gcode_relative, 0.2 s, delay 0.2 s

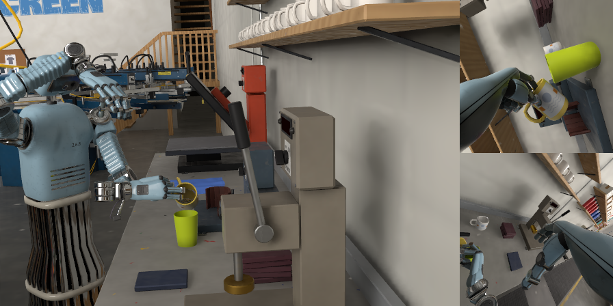R 539 -81 472, 0 0 -100, 100 0 0, 108, tips 16 23 126, 25 155 127, 7 155 127, -11 156 122, -28 156 103. L 567 127 166, -27 92 -29, -93 -33 -15, 0, tips 16 -85 124, 25 -100 127, 6 -102 127, -10 -65 58, -22 -63 51. Camera 1883 -1053 643, -65 73 -19, 75 66 -4

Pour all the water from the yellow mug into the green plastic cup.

T2 G91 G1 X2.5 Y-0.3 Z1.6 A4.1 B4.2 C0.3 S0.0
